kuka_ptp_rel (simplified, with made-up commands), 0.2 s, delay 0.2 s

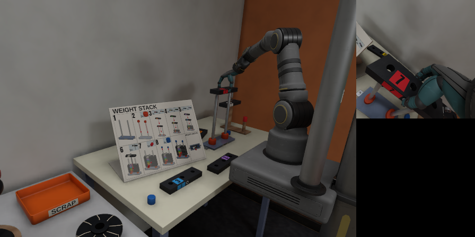R joints 31 16 -11 91 38 51 -55, 484 -239 310, 0 10 -99, 100 -5 0, 48, tips 13 9 105, 17 68 105, 3 71 105. Torso joints 589. Base. Camera -167 838 515, 64 -71 -30, -73 -68 5

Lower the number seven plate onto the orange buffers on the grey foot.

PTP_REL {A1 0.28, A2 0.54, A3 0.38, A4 1.57, A5 1.09, A6 -1.71, A7 -1.65}
GRIP(33.3)
